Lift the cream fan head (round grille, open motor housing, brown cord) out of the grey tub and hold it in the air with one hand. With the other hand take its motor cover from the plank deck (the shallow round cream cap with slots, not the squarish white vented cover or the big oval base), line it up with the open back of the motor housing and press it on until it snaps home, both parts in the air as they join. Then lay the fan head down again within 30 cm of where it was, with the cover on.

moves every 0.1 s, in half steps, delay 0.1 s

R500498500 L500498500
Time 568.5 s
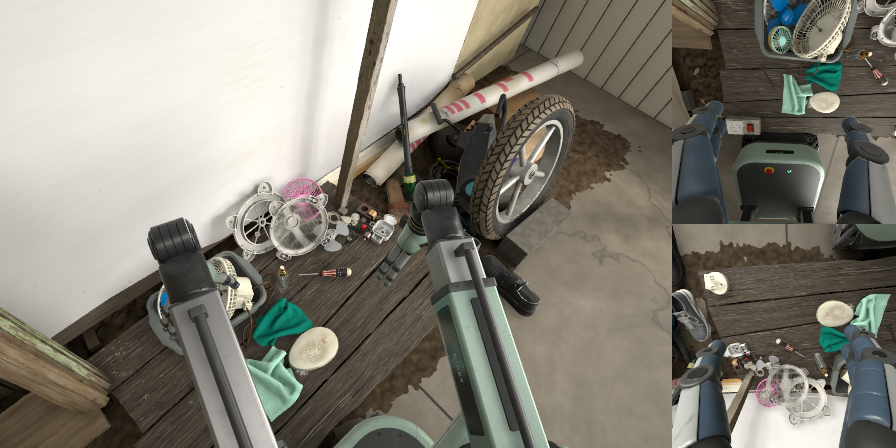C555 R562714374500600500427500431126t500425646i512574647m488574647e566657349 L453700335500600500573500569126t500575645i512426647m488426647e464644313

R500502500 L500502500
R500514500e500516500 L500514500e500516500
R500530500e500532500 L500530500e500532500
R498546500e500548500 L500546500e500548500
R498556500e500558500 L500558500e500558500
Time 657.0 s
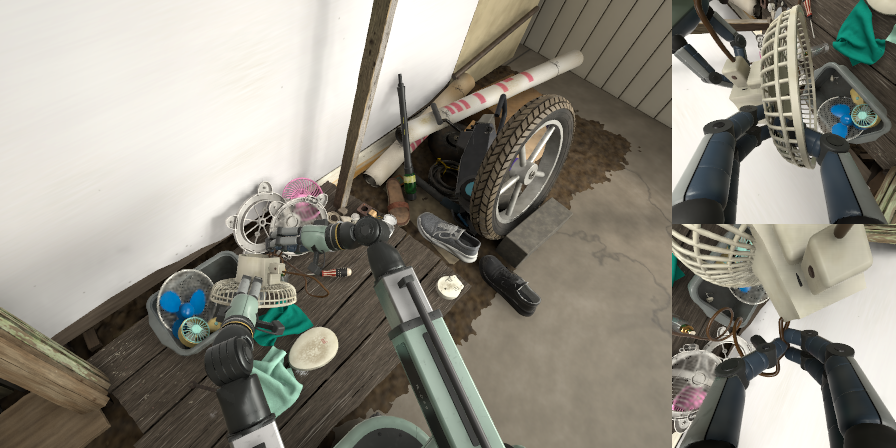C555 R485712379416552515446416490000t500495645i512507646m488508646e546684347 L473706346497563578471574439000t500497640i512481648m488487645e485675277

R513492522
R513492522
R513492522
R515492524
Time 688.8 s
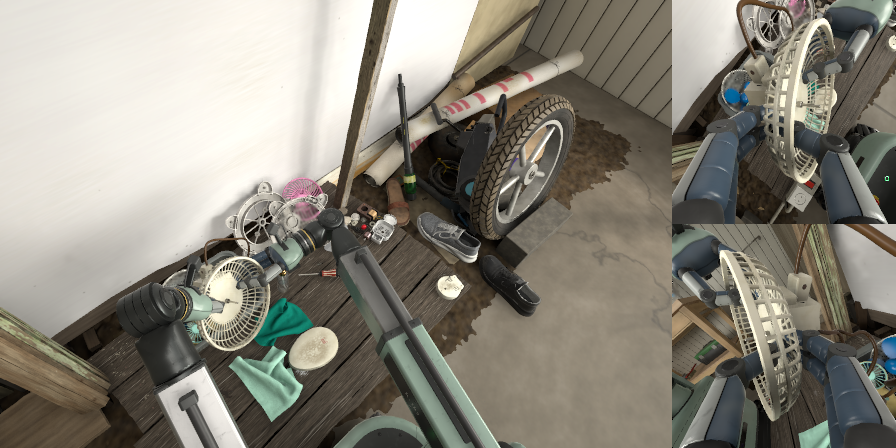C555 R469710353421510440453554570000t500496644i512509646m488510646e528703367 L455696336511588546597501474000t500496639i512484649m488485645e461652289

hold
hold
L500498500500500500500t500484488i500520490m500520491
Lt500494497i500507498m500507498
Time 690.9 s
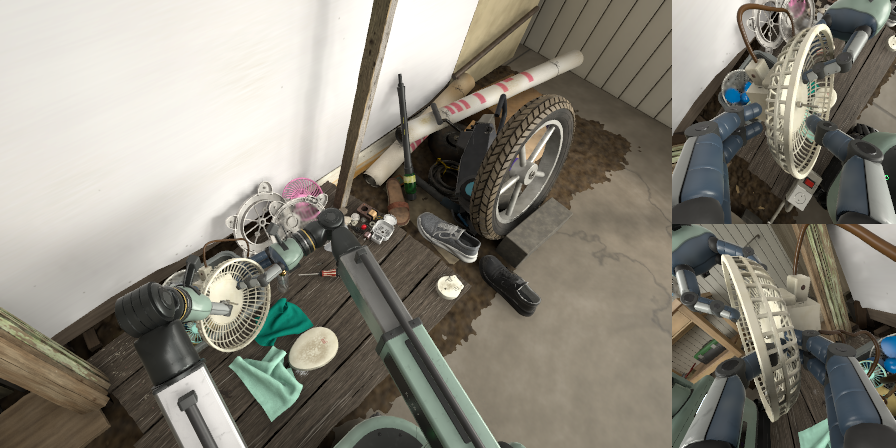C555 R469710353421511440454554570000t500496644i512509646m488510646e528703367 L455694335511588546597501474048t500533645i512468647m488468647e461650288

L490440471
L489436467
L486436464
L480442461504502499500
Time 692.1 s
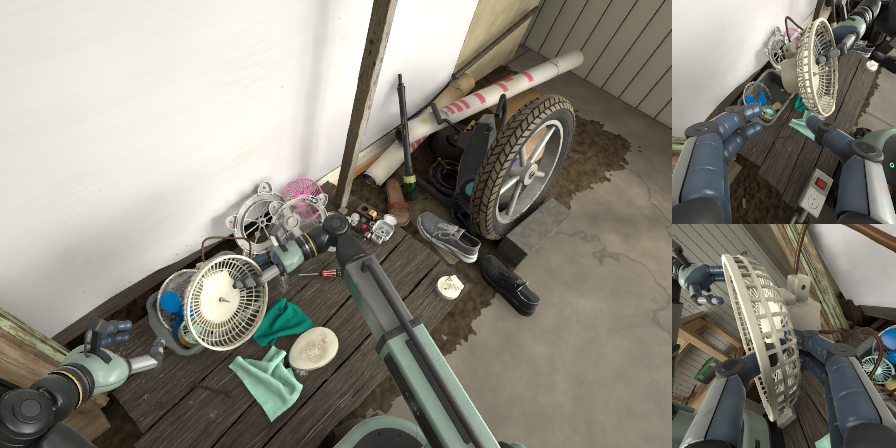C555 R467706351414511451469566569000t500496644i512509646m488510646e532699358 L431682308521568571596500472048t500533645i512468647m488468647e436654251

R493468486476528486500 L492552473542504487500
R493468486476528486500 L507556485542504487500
R493468486476526486500 L520556494542502487500
R491468488476526486500 L526556502542502487500
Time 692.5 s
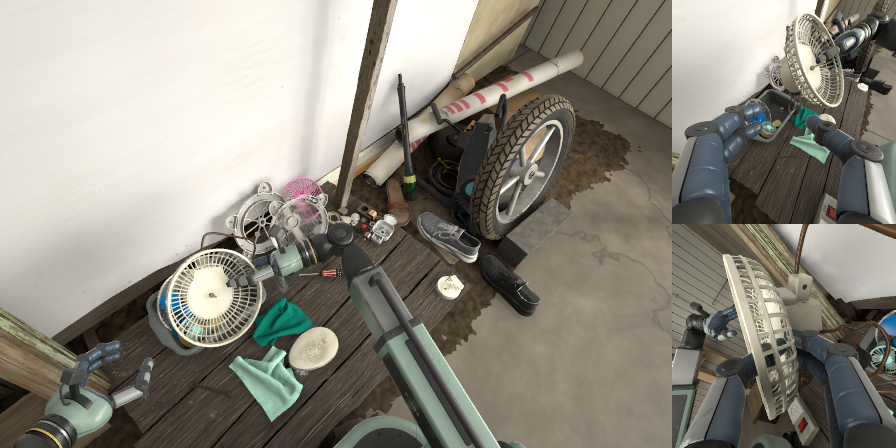C555 R465701349407514465488578562000t500496644i512508646m488510646e534693348 L429691304528545585595499469048t500533645i512468647m488468647e434674241

R491466488476526486500 L536550521542502487500
R491468488476528488500 L548544542540502487500
R491466486476528488500 L561536563540502487500
R491468486476528488500 L565528573538502488500
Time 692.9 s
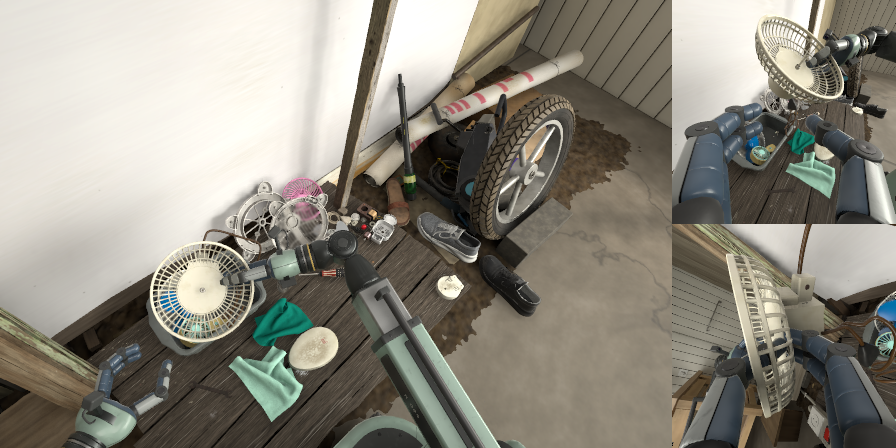C555 R464696347404519478506586550000t500495644i512508646m488510646e535687338 L437700309531520593595500468048t500533645i512468647m488468647e441693242

R491466486476526486500 L555520562529502490500
R491466488478526487500 L541514546520502492500
R491466486478526487500t500531478m500474486 L523506526511500496500
R491468486476526486500
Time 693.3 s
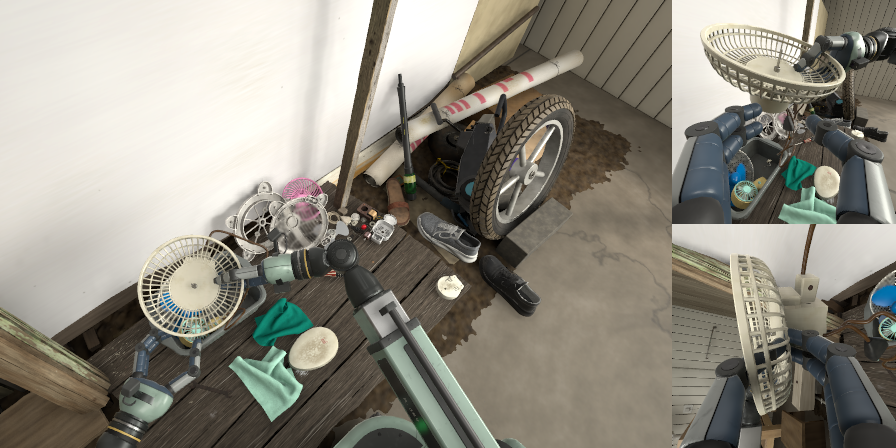C555 R462691345404526491522591535000t500495645i512508646m488509645e534679329 L446703320533501594594500467048t500533645i512468647m488468647e447703249

R491468486476528486500
R491466488476528486500
R491466488478526487500
R491466488478526489500
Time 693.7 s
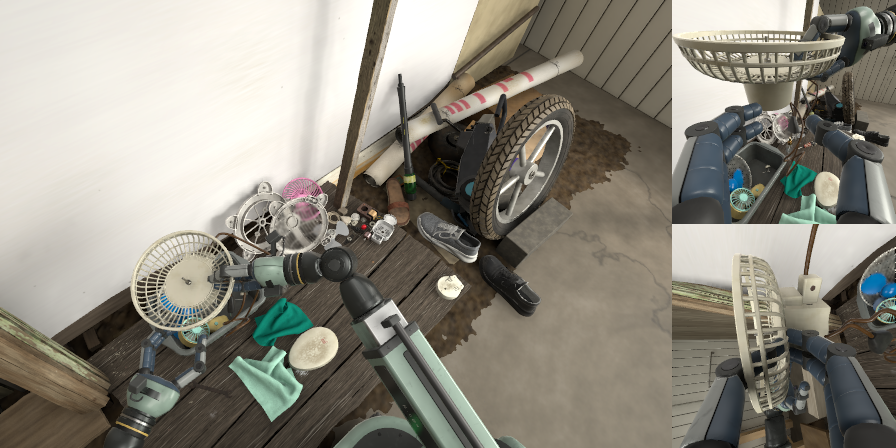C555 R460686343407536503536592517000t500495645i512508646m488509645e531671322 L447703321533500594594500467048t500533645i512468647m488468647e447703249

R490468490480524489500
R492472490481522492500i500472483m500475488
R494478492487516493500
R497484495491512496500
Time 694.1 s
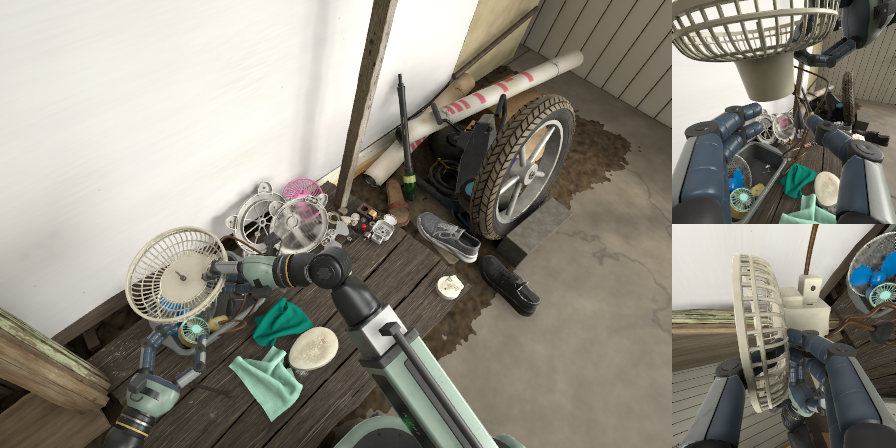C555 R458682341411544511544590500000t500495645i512508646m488509645e528664317 L447703321533500594594500467048t500533645i512468647m488468647e447703249

hold
R500492498
hold
hold
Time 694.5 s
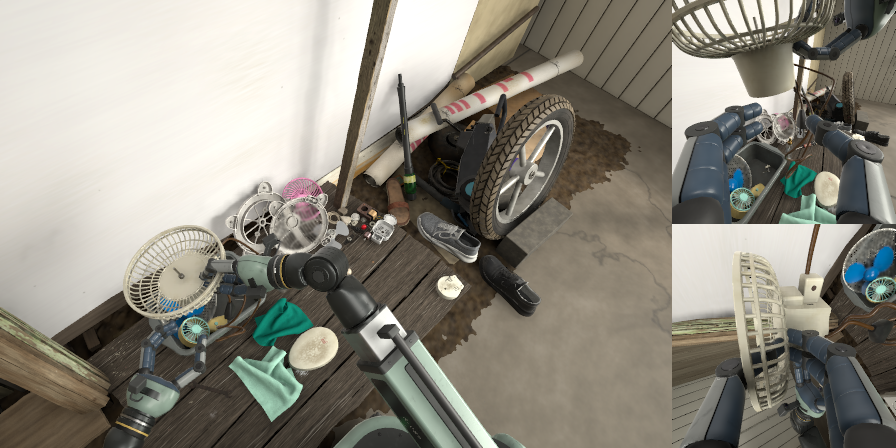C555 R458680341412546514546589495000t500495645i512508646m488508646e527663316 L447703321533500594594500467048t500533645i512468647m488468647e447703249

hold
hold
hold
hold
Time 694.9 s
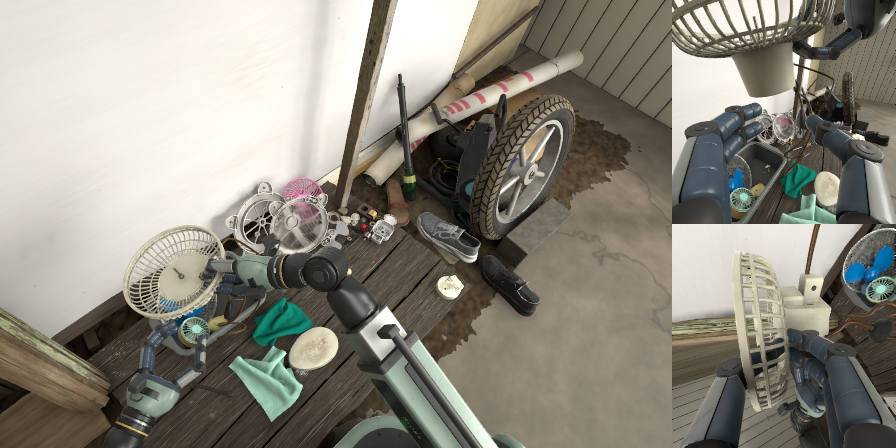C555 R458680341412546513546589495000t500495645i512508646m488508646e527663316 L447703321533500594594500467048t500533645i512468647m488468647e447703249

hold
hold
hold
Ri500472482m500477488
